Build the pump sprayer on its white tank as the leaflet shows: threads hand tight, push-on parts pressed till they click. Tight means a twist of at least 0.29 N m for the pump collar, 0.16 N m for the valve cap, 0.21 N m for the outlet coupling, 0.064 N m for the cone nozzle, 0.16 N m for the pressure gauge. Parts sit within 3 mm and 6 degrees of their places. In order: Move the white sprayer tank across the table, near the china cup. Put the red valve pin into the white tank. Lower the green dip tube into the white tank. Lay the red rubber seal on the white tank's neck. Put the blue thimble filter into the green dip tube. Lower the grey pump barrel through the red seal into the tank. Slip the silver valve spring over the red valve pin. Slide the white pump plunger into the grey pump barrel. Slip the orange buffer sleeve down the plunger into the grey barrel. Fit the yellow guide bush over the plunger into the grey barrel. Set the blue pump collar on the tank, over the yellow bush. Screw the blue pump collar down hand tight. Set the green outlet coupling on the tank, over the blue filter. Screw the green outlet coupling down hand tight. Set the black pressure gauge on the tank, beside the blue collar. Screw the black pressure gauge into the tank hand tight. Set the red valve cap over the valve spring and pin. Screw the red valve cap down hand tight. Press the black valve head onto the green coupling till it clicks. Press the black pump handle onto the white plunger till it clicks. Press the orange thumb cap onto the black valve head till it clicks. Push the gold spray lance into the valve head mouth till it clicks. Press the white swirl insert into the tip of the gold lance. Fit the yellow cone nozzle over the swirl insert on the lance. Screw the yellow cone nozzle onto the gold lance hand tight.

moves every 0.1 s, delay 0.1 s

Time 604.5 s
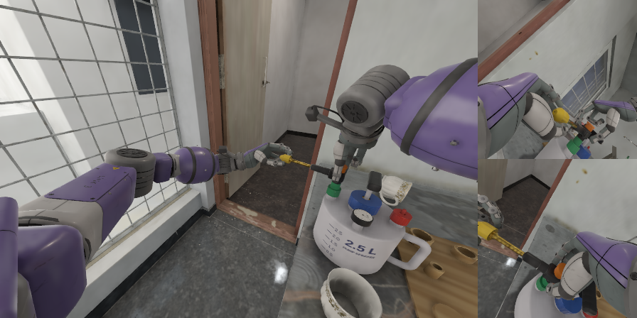C528 R563555336500600500564500577035t515522624i524573625m506572625r490540566e577515248 L535558361575497434436523427031t515476624i524430625m506431625r490460564e437545324 E540528

L499500502479500520500r500500501
L499500501493500507500
L500500500
hold
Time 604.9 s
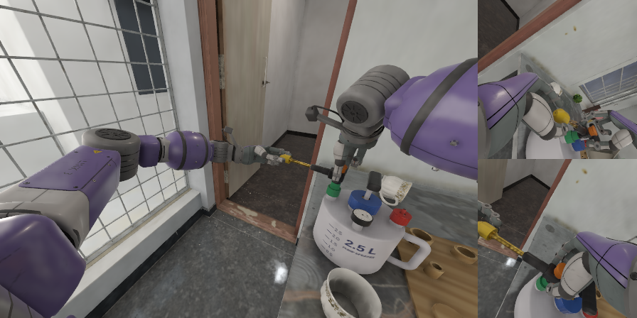C528 R563555336500600500564500577035t515522624i524573625m506572625r490540566e577515248 L535558362575497434436479427031t515476624i523430625m506430625r490459566e433536324 E540528

hold
hold
L501499500501500500500t500496500i500505500m500504500
hold
L500499499i500505500m500504500
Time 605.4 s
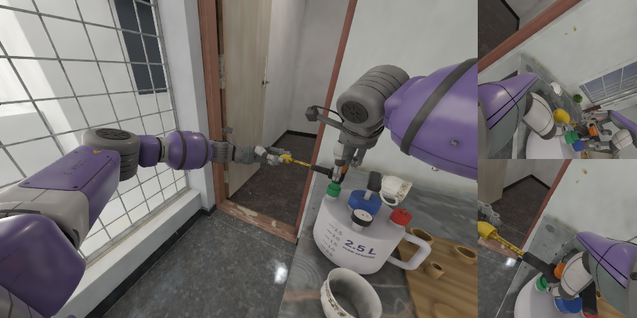C528 R563555336500600500564500577035t515522624i524573625m506572625r490540566e577515248 L535558361575498434436479426025t515474624i523434625m506433625r490459566e433536324 E540528

Lt500502500i500504500m500504500
Lt499500500i500501500m499500500
L500500500502500498500t500493499i500503499m500502499r500500499
L500499500515500488500t501488497i499505498m500504498r500500497
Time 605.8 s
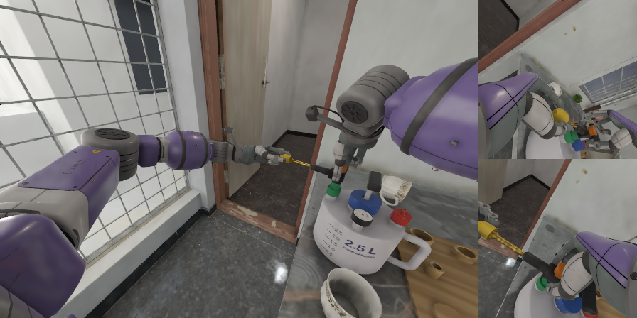C528 R563555336500600500564500577035t515522624i524573625m506572625r490540566e577515248 L535558361575498434435480426023t515474624i523436625m506435625r490459566e432536324 E540528

L500500500528500476500
L500501500535499468500t501491498i499505499r500500497e520534502
L500500500539499465500t501490498i499506499m500504499r500500497
L500500500538498466500t501488497i499507498m500505499
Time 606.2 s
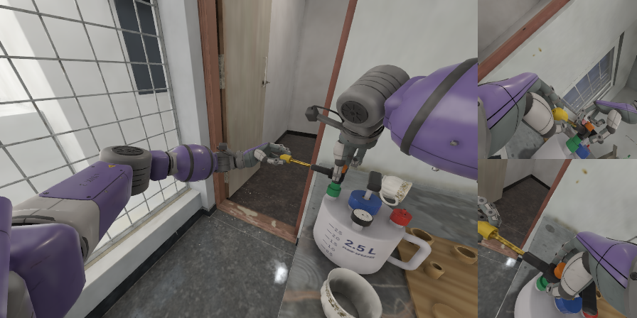C528 R563555336500600500564500577035t515522624i524573625m506572625r490540566e577515248 L535557361575499434441546433018t515470624i523437625m506437624r490459561e441549325 E540528

L499501500533499470500t501486496i499508497m500506498r500499497
L499501499519500482500r500499497
L500501499506500493500t501485496i499509498m500507498
Lt500487496i499508498m500506498r500499497
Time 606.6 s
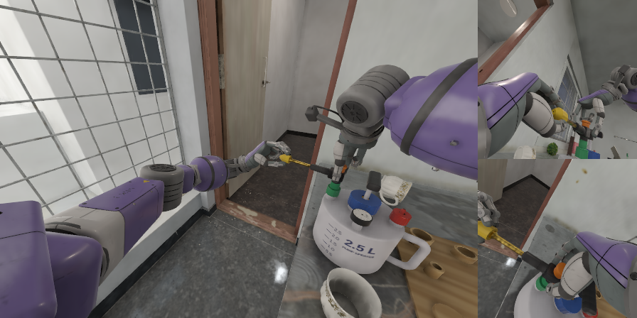C528 R563555336500600500564500577035t515522624i524573625m506572625r490540566e577515248 L534558361575499434460578452017t515470624i523437625m506437624r490458558e453557324 E540528

Lt500490498i499507499m500504499
Lt500492498i499505499m500503499r500499499
Lt500497500i500502500m500501500r500500501
L501500500501500500500t501500500i500499500m500499500r500501502
L501500500500500500500t500501500i500498500m500499500
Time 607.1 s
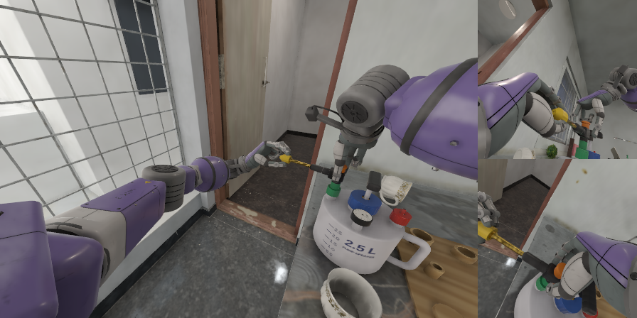C528 R563555336500600500564500577035t515522624i524573625m506572625r490540566e577515248 L535557361575498434461579452018t515471624i523437626m507437625r490457556e455557324 E540528

Lt500501499i500498499m500498499
Lt500502500i500497500m500497500
L500500500498500502500t500504500i500496500m500495500
L500500500486500513500m500497500
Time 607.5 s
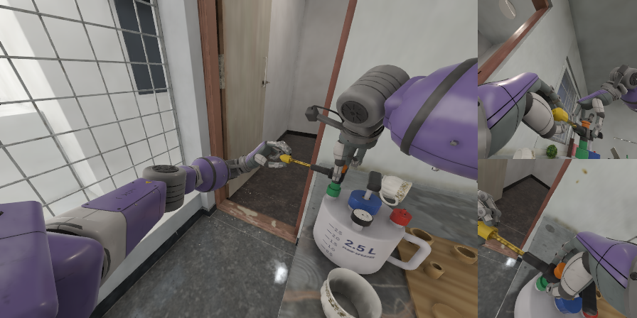C528 R563555336500600500564500577035t515522624i524573625m506572625r490540566e577515248 L535557361575498434460578452024t515473624i524434625m507434625r490458558e454557324 E540528

L500500501474501524500t500502500i500497500m500498500r500501503
L499499500465501531500t500501500m500499500r500501505
L499500500461501534500r500501506e461462499
L499501501463500533500m500499501r500500505
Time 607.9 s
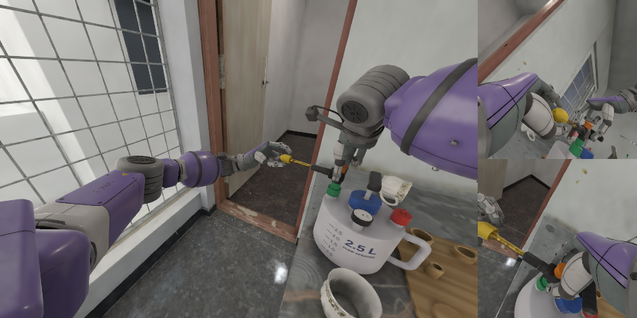C528 R563555336500600500564500577035t515522624i524573625m506572625r490540566e577515248 L535557361575498434440542432030t515475624i524431626m507431625r490459561e440550324 E540528

L499500502466500531500
L499500501478500520500
hold
L501500500499500502500
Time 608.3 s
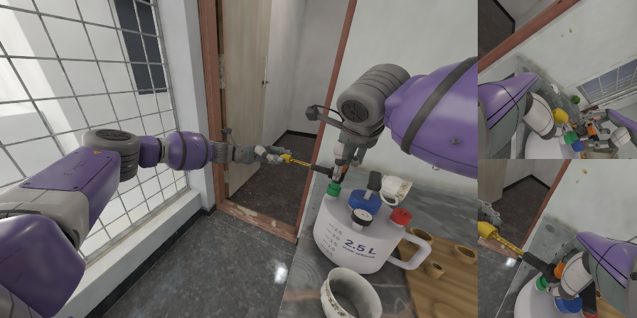C528 R563555336500600500564500577035t515522624i524573625m506572625r490540566e577515248 L535558361575498434435479426031t515476624i524430626m507430626r490459565e432535324 E540528

hold
hold
L500500500t500498500i500503500m500503500
L500501501t500495500i500506500m500506500
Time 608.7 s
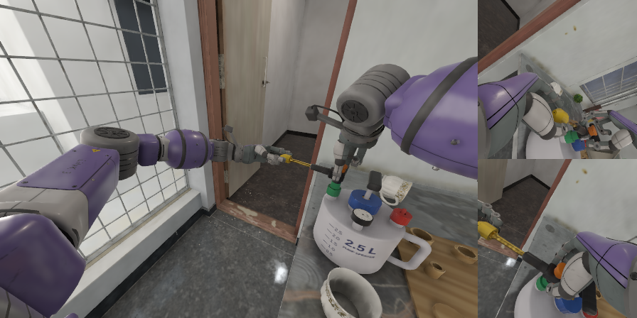C528 R563555336500600500564500577035t515522624i524573625m506572625r490540566e577515248 L535557361575498434436479426030t515475624i524431626m507431626r490459566e432535324 E540528

hold
Lt500499500i500505500m500505500
Lt500497499i500501499m500501499
L500500500502500497500t501491498i499503499m499503498r500500498
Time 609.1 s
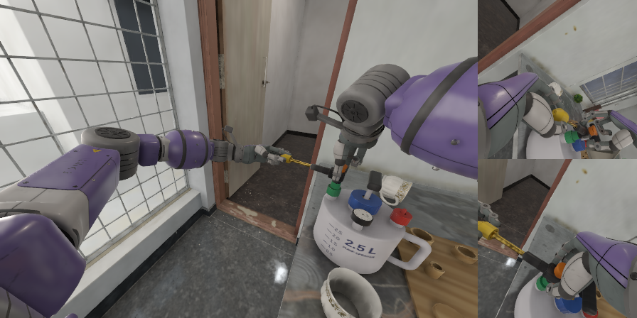C528 R563555336500600500564500577035t515522624i524573625m506572625r490540566e577515248 L535558362575498434436479426021t515473624i524436626m507437626r490459566e433535324 E540528

L501499499514500487500t501485496i499506498m499505497r500500497
L501499499528500475500t501486496m500506497
L500500500536499468500t501486496i499509498m500508498r500500497
L500500500539498465500i499509497r500500497e532535502
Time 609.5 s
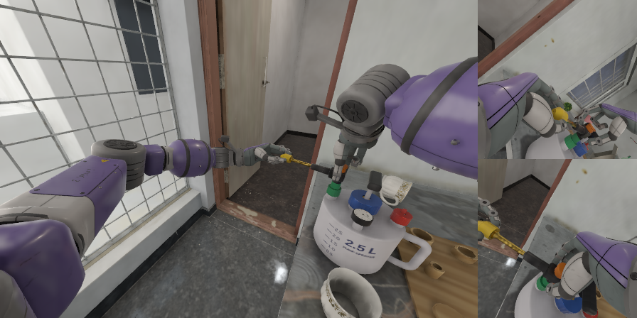C528 R563555336500600500564500577035t515522624i524573625m506572625r490540566e577515248 L535557361575498433435517426017t516469624i524436625m506437624r490459563e434542324 E540528

L500500500538499466500
L500500499534499469500m500507497r500499497
L499501499520499481500t501485496i499507498
hold
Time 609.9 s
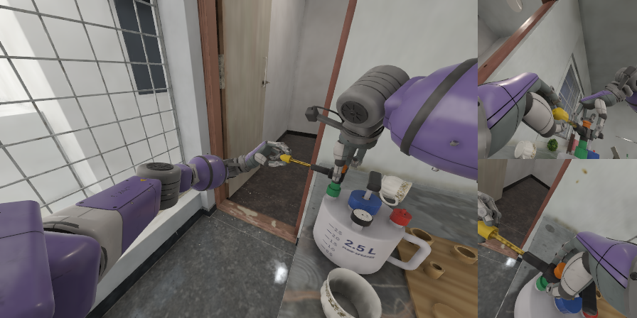C528 R563555336500600500564500577035t515522624i524573625m506572625r490540566e577515248 L535558361575498434459576450017t515470624i524438625m506438625r490459559e452556324 E540528

Lr500499498
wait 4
L500499500
hold
hold
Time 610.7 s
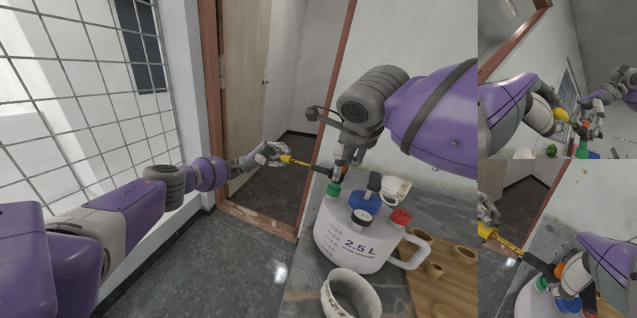C528 R563555336500600500564500577035t515522624i524573625m506572625r490540566e577515248 L535557361575498434460578452017t515470624i524437625m506438625r490458557e455557324 E540528

hold
L500500501501500499500t500492498i499504499m500503499
Lt500499500i500501500m500501500
L500500500500500500500t500501500i500499500m500499500
L500500500499500501500t500501500i500498500m500498500
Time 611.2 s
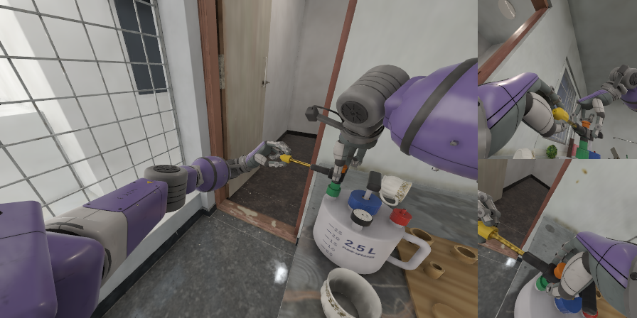C528 R563555336500600500564500577035t515522624i524573625m506572625r490540566e577515248 L535557361575498434461579453018t515471624i524437625m506438625r490458557e456557324 E540528

L500500500t500502500i500498500m500498500
L500500500498500502500t500502500i500497500m500497500
L500500500486501512500t500505500i500496500m500495500r500501503
L500500500472501524500t500503500i500496500m500495500r500502506
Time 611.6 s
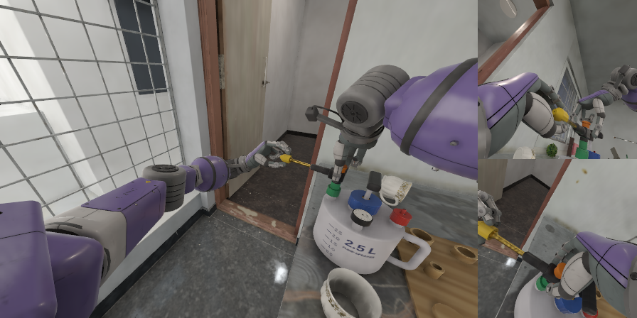C528 R563555336500600500564500577035t515522624i524573625m506572625r490540566e577515248 L535558361575498434457574449024t515473624i524434625m506435625r490458557e450555324 E540528

L499500500465501532500r500502506
L500500500461501535500r500501505
L500501501462500534500r500500504e474460499
L499501501467500530500
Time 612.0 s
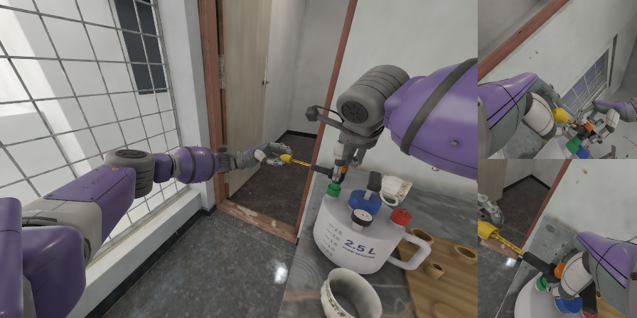C528 R563555336500600500564500577035t515522624i524573625m506572625r490540566e577515248 L535557361575497433434512426031t515476624i524431625m506430625r490460564e434541324 E540528

L499500502480500519500
hold
hold
hold
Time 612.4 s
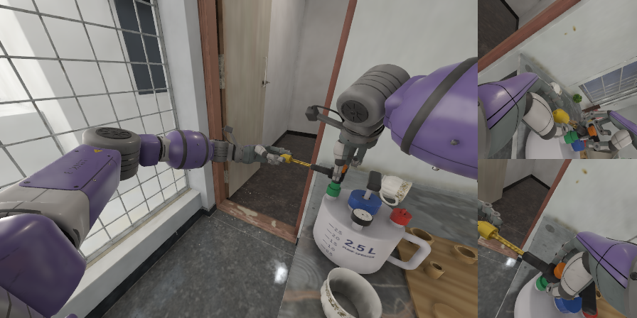C528 R563555336500600500564500577035t515522624i524573625m506572625r490540566e577515248 L535557362575498434435479427031t515476624i524430625m506430625r490460566e433535324 E540528

Lt500497500i500503500m500503500
L500499500t500495500i500505500m500505500
Lt500495500m500505500
L500500500500500501500t500501500i500505500m500505500
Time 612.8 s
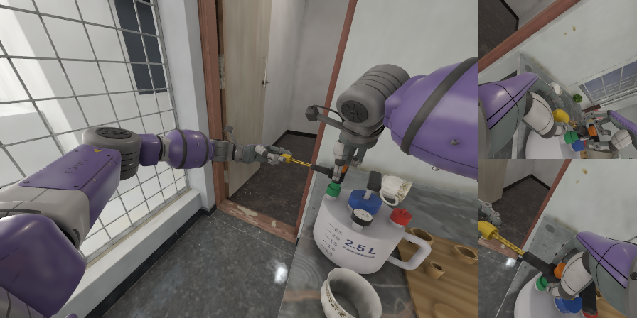C528 R563555336500600500564500577035t515522624i524573625m506572625r490540566e577515248 L535557362575498434435479427024t515473624i524434625m506434625r490460566e433535324 E540528

Lt500500499m500502500
L500500500500500500500t501490498i499504499m500504499r500500499
Lt502475492i498510496m499510495r500500497
Lt503472490i498513495m499512494
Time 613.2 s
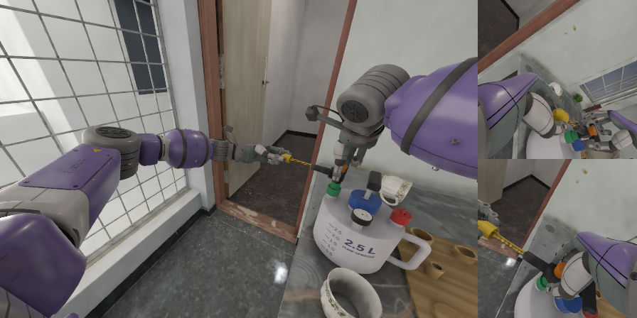C528 R563555336500600500564500577035t515522624i524573625m506572625r490540566e577515248 L535557362575499434435479427017t515470624i524437625m506438625r490460565e433535324 E540528

Lr500500497
Lt503474490i497514495m500512494r500500497
Li497514495
Lr500499497
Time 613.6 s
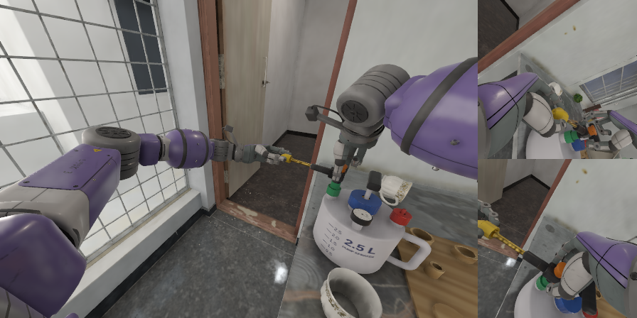C528 R563555336500600500564500577035t515522624i524573625m506572625r490540566e577515248 L535557362575499434435479427016t515469624i524438625m506438624r490459561e433535324 E540528

L500500500501500499500
L500500500506500494500m499512495r500499497
L500500500511500490500
L500500501508500493500
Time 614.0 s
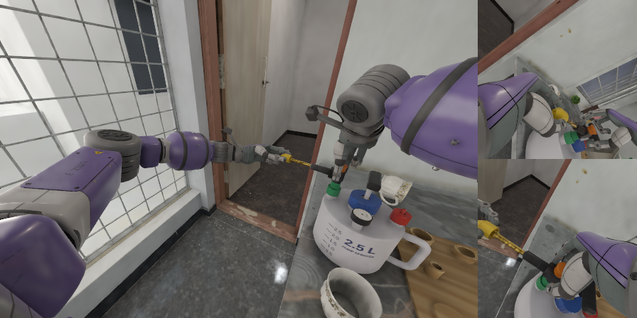C528 R563555336500600500564500577035t515522624i524573625m506572625r490540566e577515248 L535557362575499434434491425016t515469624i524438625m506438624r490458557e433538324 E540528

L500500500503500497500r500499498
hold
hold
L500500500506500495500
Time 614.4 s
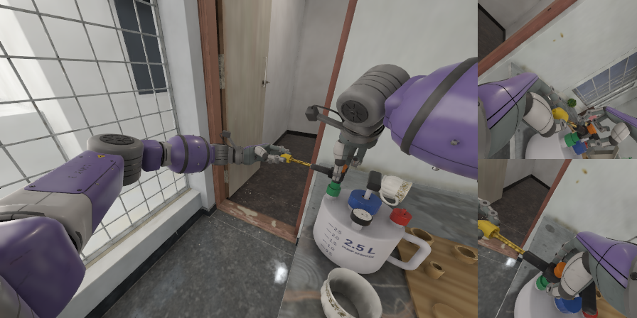C528 R563555336500600500564500577035t515522624i524573625m506572625r490540566e577515248 L535557362575498434434495425016t515469624i524438625m505438625r490457556e434539324 E540528

L500500500512499490500t503473489m500513494
L500500500509499492500i498515495
Lt502472489
hold
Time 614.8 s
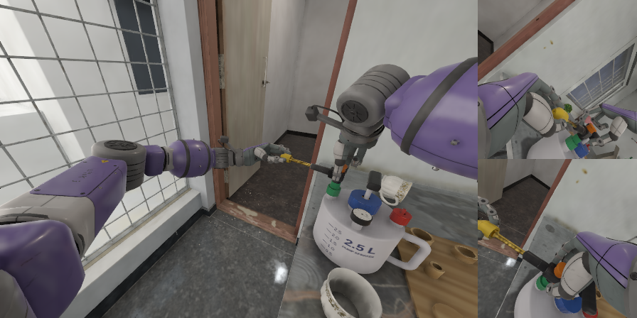C528 R563555336500600500564500577035t515522624i524573625m506572625r490540566e577515248 L535557362575499434435510425016t516468624i524438625m505438624r490457556e434542324 E540528

Lt502473489
L500500500501500499500t501475490i497514495m500512495
L500500500506500494500
L500500500511500490500t501476491i497513495m500511495
